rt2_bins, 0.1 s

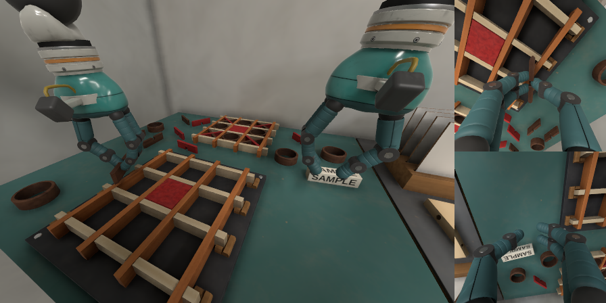R 419 -103 921, 2 9 -100, 25 96 9, 20, tips 0 -19 145, 12 18 147, -12 18 147. L 412 251 896, 4 -5 -100, -27 96 -6, 0, tips 0 10 144, 12 -7 146, -12 -7 146. Base. Head 10 30. Camera 197 15 1059, 85 15 -50, 17 -99 0

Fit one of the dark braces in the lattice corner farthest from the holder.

0 128 128 128 128 128 128 216 128 128 128 128 128 128 128 128 128 111 125 126 128 127 142 255 128 128 128 128 128 128 128 128 128 128 128 128 128 128
